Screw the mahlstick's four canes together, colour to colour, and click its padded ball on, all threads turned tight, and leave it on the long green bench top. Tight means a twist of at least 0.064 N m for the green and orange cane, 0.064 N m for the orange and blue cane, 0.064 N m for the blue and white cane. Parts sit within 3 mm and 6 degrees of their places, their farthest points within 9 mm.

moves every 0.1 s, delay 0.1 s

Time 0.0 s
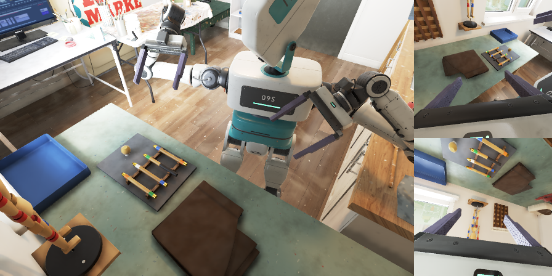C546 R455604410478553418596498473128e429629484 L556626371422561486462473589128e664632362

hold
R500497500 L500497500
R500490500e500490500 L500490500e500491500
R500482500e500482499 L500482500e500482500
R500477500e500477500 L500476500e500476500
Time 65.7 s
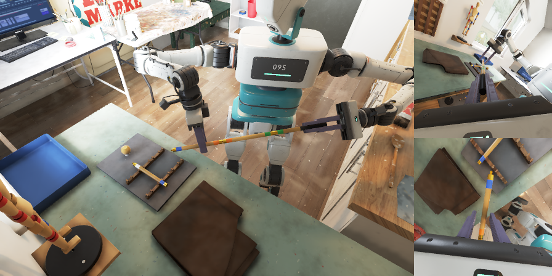C546 R495653386518597486495515599040e439605454 L582637393401515492484428567014e706622448

R500502499493501499500 L500499500555493505500
R500501499493501499500 L500499500554492506500
R501501499493501500500 L499500500554492506500
R501501499493501500500 L499500500555492505500
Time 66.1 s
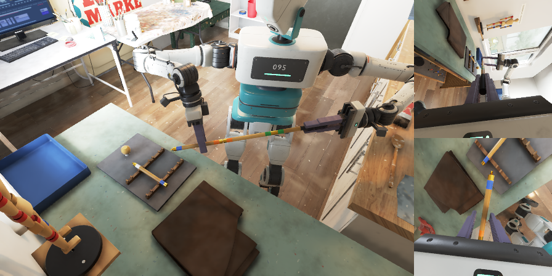C546 R495653385519594473497528596040e437607461 L582637393401515492487403480014e706619447

R500501499493501499500 L500499499555492505500
R500501499492501499500 L500499500554492505500
R500501499492501499500 L499499500554492506500
R500500499493501499500 L499500500555492506500
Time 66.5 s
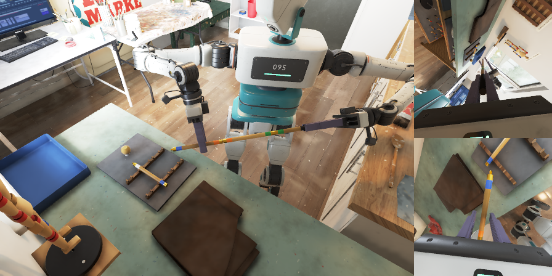C546 R495654385519591464498537593040e435608466 L582637393401515492497440420014e706619447

R500500498493501499500 L500500500555492506500
R501500498493501499500 L500500500555492505500
R500501499493501500500 L499499500555492505500
R500500499493501500500 L499499500555492506500
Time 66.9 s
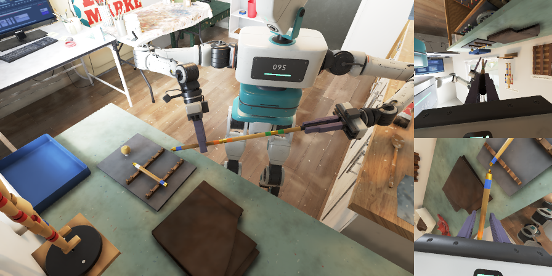C546 R495654384519586452500549587040e434610473 L582637393401515492512528405014e706618447

R500500499493501499500 L500499499555492506500
R500500499493501499500 L500499499553493505500
R501500499494501499500 L499500500543494504500
R501499499495501500500 L499500500531495504500
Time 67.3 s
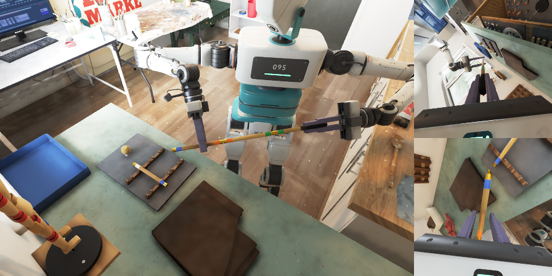C546 R495654384519581444502557582040e434612477 L582637393401515492517584448014e706618447

L500499500517497503500
hold
R499500500
R499500500500500500469
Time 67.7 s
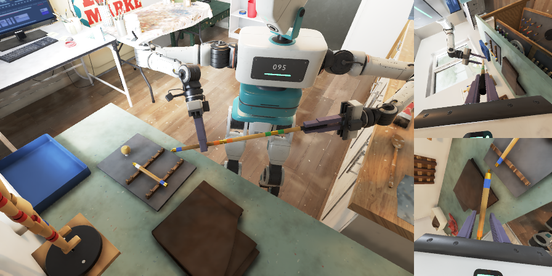C546 R495654383518578440503560580040e433612479 L582637393401515492516596476014e706618447

hold
hold
hold
hold
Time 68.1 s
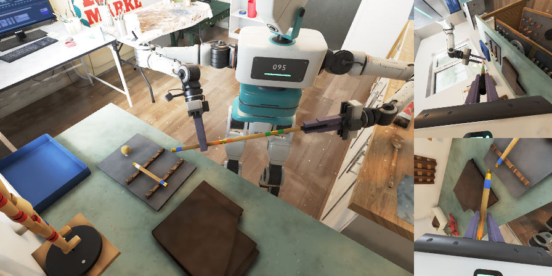C546 R495654383518578440503560580014e433612479 L582637394401515492516596475014e706618447

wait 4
L499499499
hold
L499499499
hold
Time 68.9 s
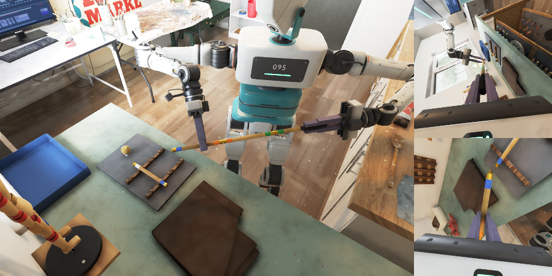C546 R495654383518578440503560580013e433612479 L582637393401515492516596475014e706618447

L499499499
hold
L499499499498499501500
R501500501502500500500 L499499499489501500500
R500500501504499500500 L499499499477503499500
R500501500505499500500 L499499499462505498500
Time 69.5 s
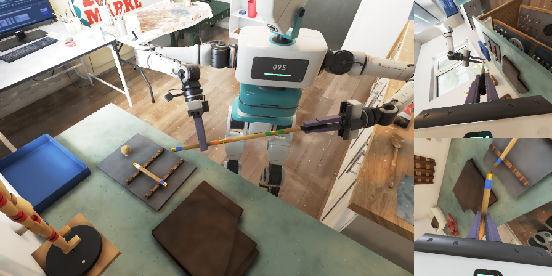C546 R495654383518579442503559581013e433612479 L582637393401515492517592464014e706618447

R500501500506499500500 L499499499451506497500
R500501501507499500500 L499499499446507497500
R500501502508499501500 L499499499445508497500
R500501502508499501500 L499499499445508497500
